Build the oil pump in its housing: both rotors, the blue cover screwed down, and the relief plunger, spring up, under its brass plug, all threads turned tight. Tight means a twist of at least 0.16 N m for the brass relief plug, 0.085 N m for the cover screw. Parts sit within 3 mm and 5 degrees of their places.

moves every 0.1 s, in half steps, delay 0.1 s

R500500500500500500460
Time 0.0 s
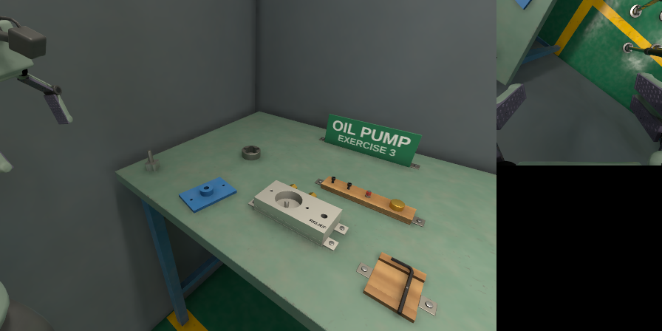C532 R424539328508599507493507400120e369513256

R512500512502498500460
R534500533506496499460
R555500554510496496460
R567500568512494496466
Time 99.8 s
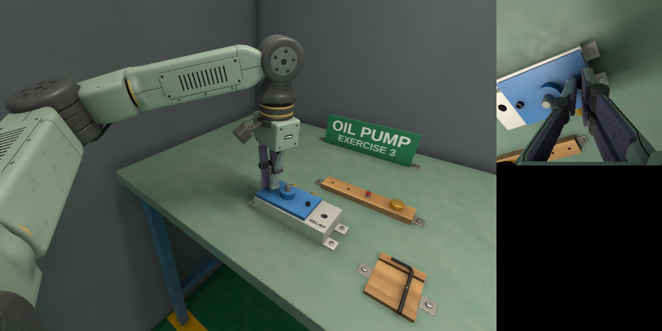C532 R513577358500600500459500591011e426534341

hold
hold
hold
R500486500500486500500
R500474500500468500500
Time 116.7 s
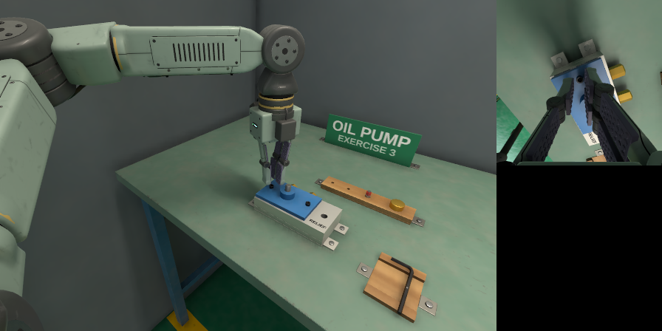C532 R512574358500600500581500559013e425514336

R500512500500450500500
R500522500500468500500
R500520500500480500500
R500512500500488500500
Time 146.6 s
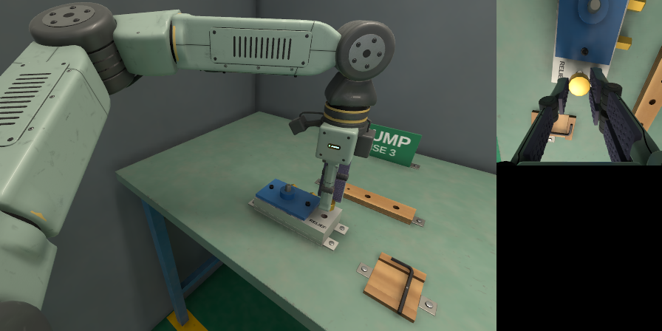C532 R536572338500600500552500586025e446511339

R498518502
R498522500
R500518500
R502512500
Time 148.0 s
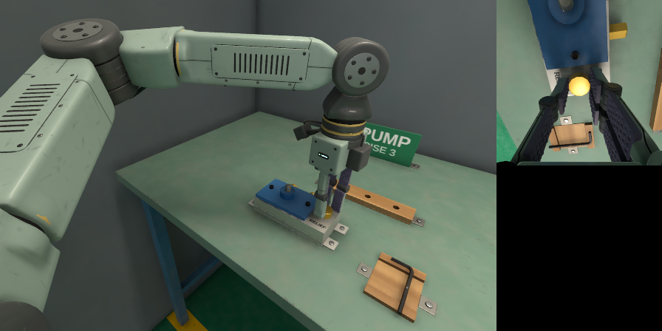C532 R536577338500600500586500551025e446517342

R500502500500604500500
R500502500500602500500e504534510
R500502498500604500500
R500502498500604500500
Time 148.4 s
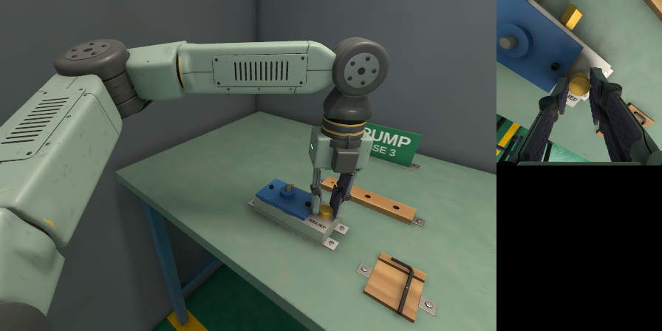C532 R536577338500600500597500477025e446523343

R500502498500604500500
R500502500500604500500
R500502500500606500500
R500502500500604500500
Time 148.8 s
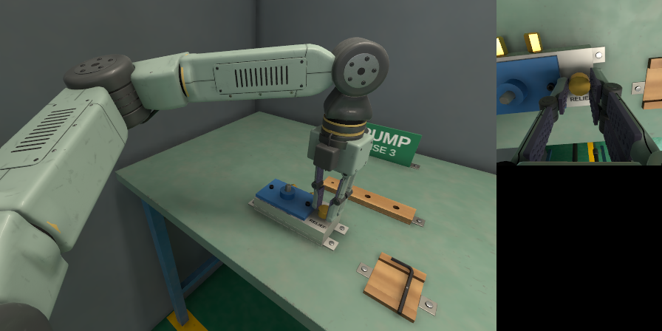C532 R537577338500600500554500416025e447527344

R500502500500604500500e505528505
R500502500500604500500
R500502500500604500500e500502500
R498502500500604500500e495484497
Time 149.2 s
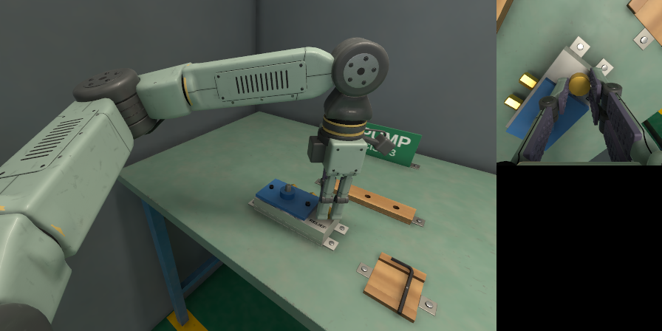C532 R537577338500600500479500402025e448531345

R498502500500604500500
R500502500500602500500
R500502500500604500500
R500502500500596500500e498488498
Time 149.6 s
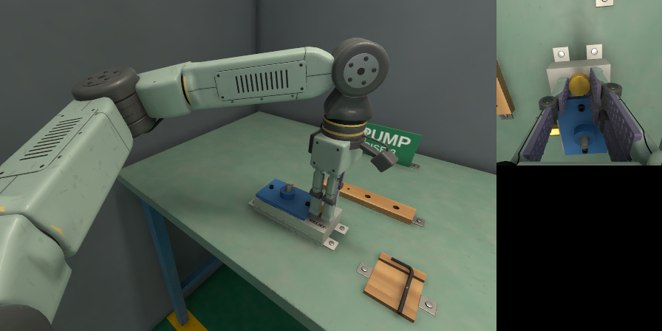C532 R537577338500600500417500444025e448532345

R500502502500582500510
R500502502502548500507
R500502502500518500500
hold
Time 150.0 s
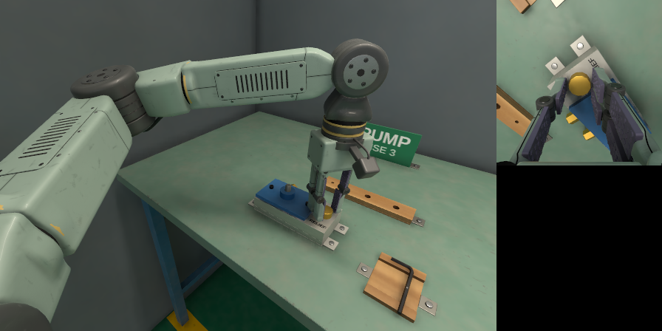C532 R537578338500600500402500481032e447530345

hold
hold
R500500500502462500500
R500500500502424500500
R500500500500404500500
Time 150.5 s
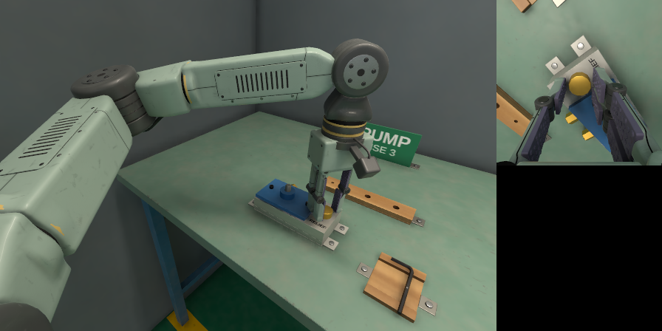C532 R537578338500600500407500462032e447528345

R500500500498398500500
R500500500500394500500
R498500500500392500500
R498498500500394500500
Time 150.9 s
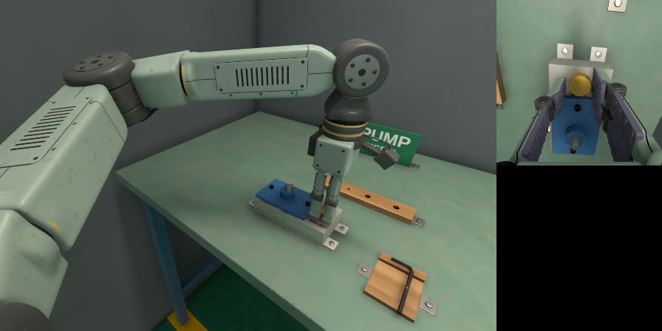C532 R537578338500600500459500409032e447523344

R500498500500392500500
R502500500500394500500
R500500500500394500500
R500500500500394500500
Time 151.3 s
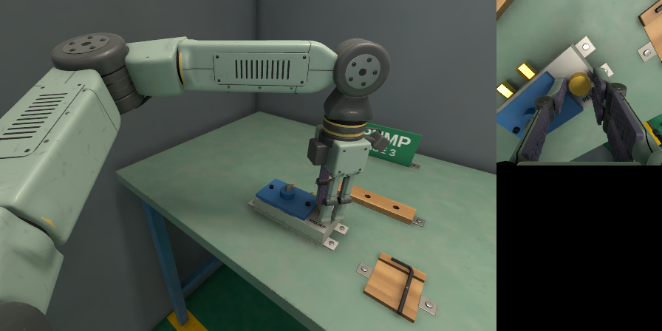C532 R537578338500600500536500407032e446517342

R498500500502394500500e498496498
R500498500500392500500
R500500500500392500500e498496498
R500500500500396500500e498508502
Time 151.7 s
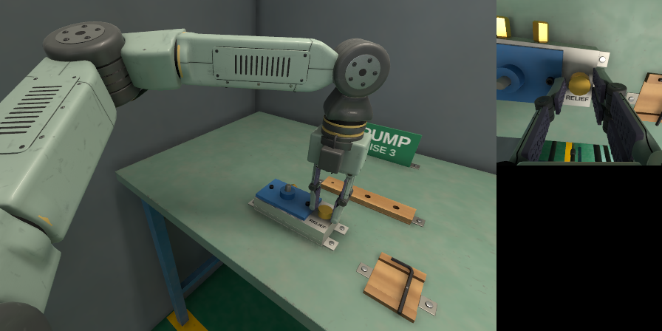C532 R536577338500600500592500461032e446515341

R500500498500394500500
R500500500500392500500e500494498
R500498500500394500500e498506502
R500500500500414500500
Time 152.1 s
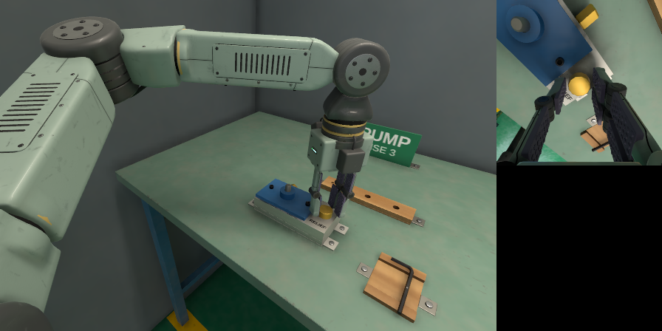C532 R536577338500600500592500538032e446516341

R500500500500436500483e500494498
R500500498500482500500
R500500500500530500500
R500500500500572500500
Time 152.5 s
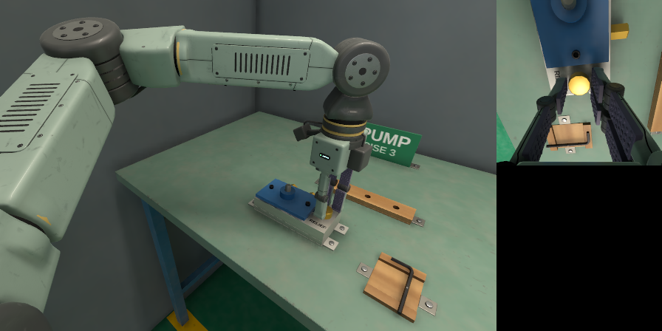C532 R536577338500600500580500560026e446516341

R500500500500598500500
R500500500500608500500
R500500502500606500500
R500500502500610500500e501530508
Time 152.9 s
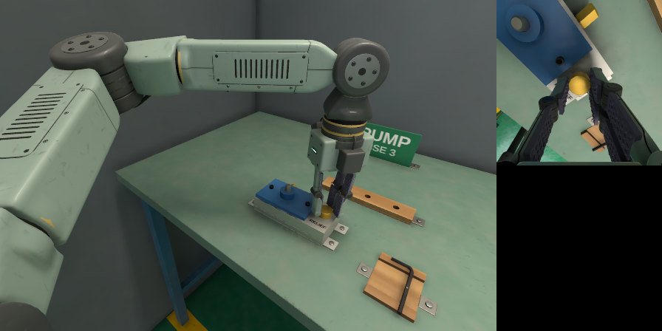C532 R536577338500600500600500500025e446521343

R500500502500610500500
R500500502500610500500
R500500502500608500500
R500500500500608500500
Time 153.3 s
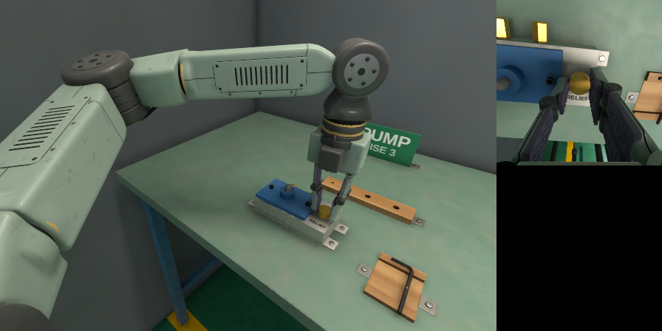C532 R536577338500600500561500421025e447527344

R500500500500610500500e505526505
R502500500500610500500
R502500500500610500500
R500500500500606500500e498490498
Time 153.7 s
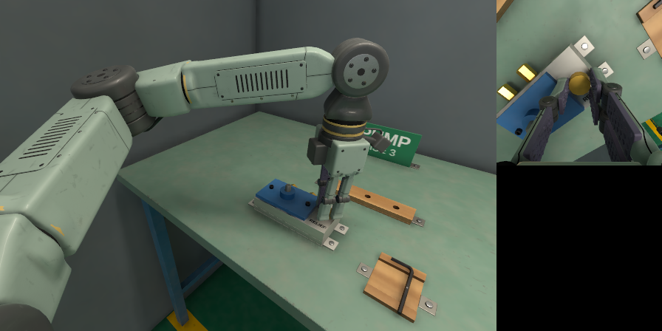C532 R536577338500600500494500400025e448532345

R500500500500608500500
R500500500500608500500
R502500500500608500500
R502500500500600500500e500490498
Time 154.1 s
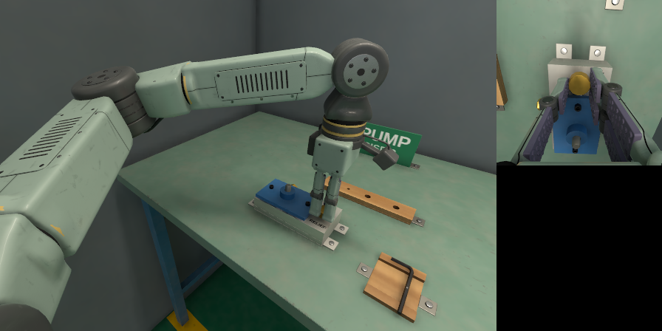C532 R536577338500600500424500435025e448532345

R500500500500586500510e497478496
R500500500500550500507
R500500500500518500500
hold
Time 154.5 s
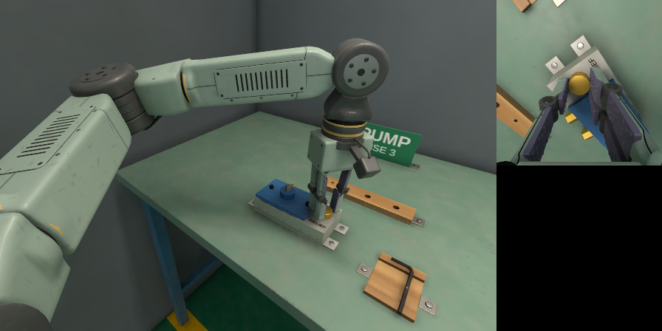C532 R536578338500600500402500480025e447529345

hold
hold
hold
hold
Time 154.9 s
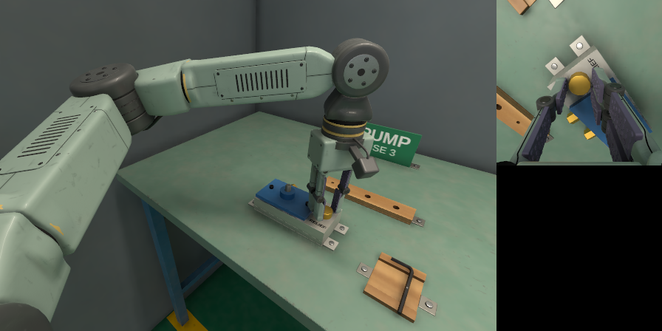C532 R537578338500600500402500481032e447529345

hold
hold
R500500500500462500500
R500500500500424500500
R500500500500404500500
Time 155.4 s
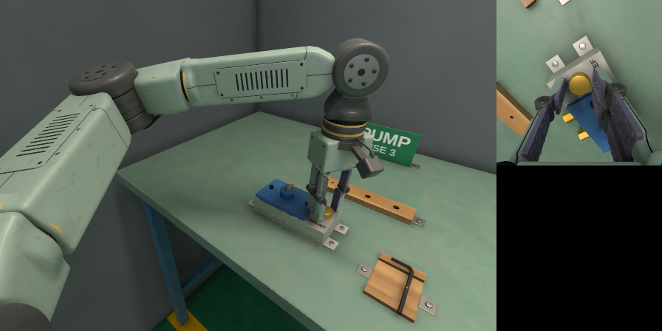C532 R537578338500600500411500455032e447528345

R500500500500398500500
R500498500500394500500
R500498500500392500500
R500500500500394500500
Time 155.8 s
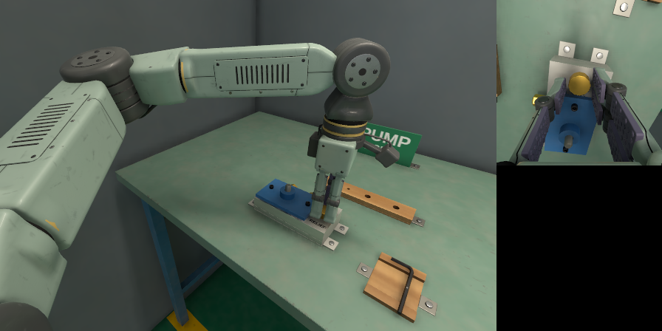C532 R537577338500600500469500405032e447522343

R500500500500396500500
R500500500500394500500
R500500500500394498500
R498500500500394500500
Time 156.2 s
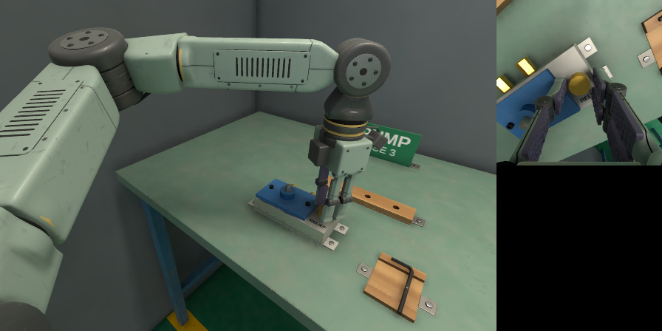C532 R537577338500600500545500411032e446516341

R498500500500396500500e500502500
R500500500502394500500
R500500500500392500500e498496498
R500498500500394500500e500506502
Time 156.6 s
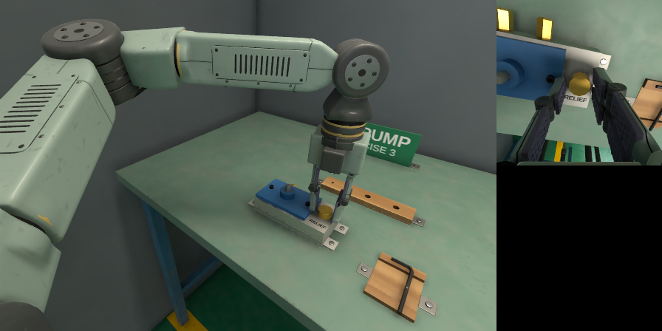C532 R536577338500600500598500478032e446515341

R500500500500394500500
R500502500500392500500e500504502
R500498498500398500500e501510504
R500500498500412500500
